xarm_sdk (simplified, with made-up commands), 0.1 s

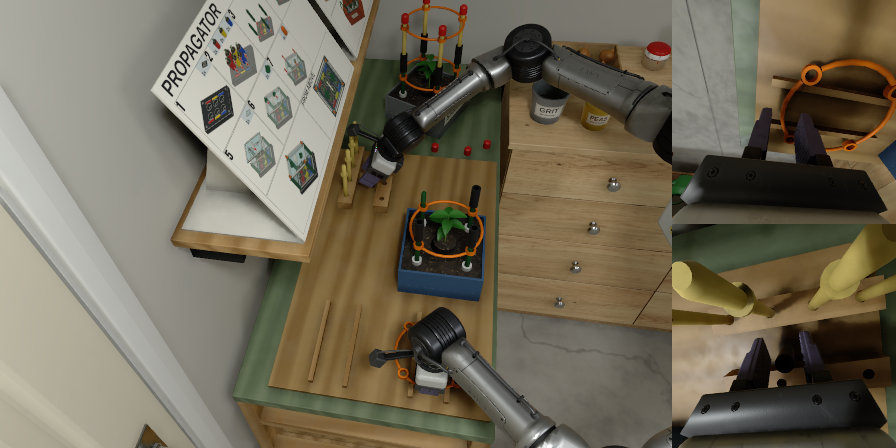R 644 -462 50, 48 -13 -87, -26 -97 0, 38. L 586 103 63, 0 0 -100, -26 -97 -1, 30. Base. Camera 726 545 1093, 1 -63 -77, -100 7 -7
right.set_servo_cartesian([644.5, -462.1, 49.6, 179.9, -30.1, -14.9])
right.set_gripper_position(345)
left.set_servo_cartesian([586.1, 103.3, 62.7, -179.7, -0.1, -14.9])
left.set_gripper_position(275)
base.move(0.0, 0.0, 0.0)

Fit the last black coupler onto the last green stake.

right.set_servo_cartesian([644.5, -462.0, 49.7, 179.9, -30.1, -14.9])
right.set_gripper_position(2)
left.set_servo_cartesian([586.2, 103.0, 62.7, -179.7, -0.1, -14.9])
base.move(0.0, -0.1, 0.0)
